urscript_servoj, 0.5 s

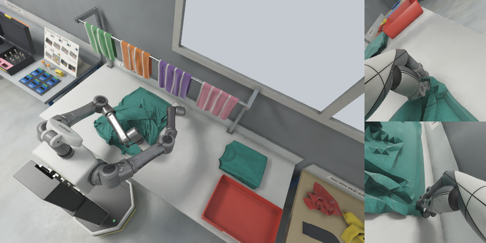R joints 71 36 -74 54 93 -33 -40, 883 -192 31, 33 -10 -94, 50 86 8, 0, tips 20 59 132, 29 59 137, 5 41 129, -11 52 132. L joints 73 15 -86 113 50 -51 30, 402 -227 38, 1 -1 -100, 0 100 -1, 0, tips 19 -52 130, 25 -65 137, 5 -57 134, -11 -54 132. Torso joints 680. Base. Camera -33 -627 1461, 50 20 -84, 52 -85 11
servoj([1.2448, 0.6236, -1.2895, 0.9392, 1.6243, -0.5735, -0.6961]) # right
rq_move(255) # right
set_thumb([0.020, 0.059, 0.132]) # right
set_index([0.029, 0.059, 0.137]) # right
set_middle([0.005, 0.041, 0.129]) # right
set_ring([-0.011, 0.052, 0.132]) # right
servoj([1.2768, 0.2640, -1.5083, 1.9738, 0.8811, -0.8869, 0.5313]) # left
rq_move(255) # left
set_thumb([0.019, -0.052, 0.130]) # left
set_index([0.025, -0.065, 0.137]) # left
set_middle([0.005, -0.057, 0.134]) # left
set_ring([-0.011, -0.054, 0.132]) # left
set_torso([0.680])
set_base([0.000, 0.000, 0.0000])

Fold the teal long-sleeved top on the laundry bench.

servoj([1.2525, 0.6318, -1.2816, 0.9426, 1.6289, -0.5870, -0.6997]) # right
set_thumb([0.018, 0.045, 0.134]) # right
set_index([0.025, 0.056, 0.136]) # right
set_middle([0.007, 0.054, 0.135]) # right
set_ring([-0.011, 0.056, 0.132]) # right
servoj([1.2761, 0.2700, -1.4988, 2.0575, 0.8490, -0.9436, 0.5972]) # left
set_thumb([0.022, -0.082, 0.112]) # left
set_index([0.021, -0.036, 0.123]) # left
set_middle([0.006, -0.047, 0.129]) # left
set_ring([-0.011, -0.053, 0.132]) # left
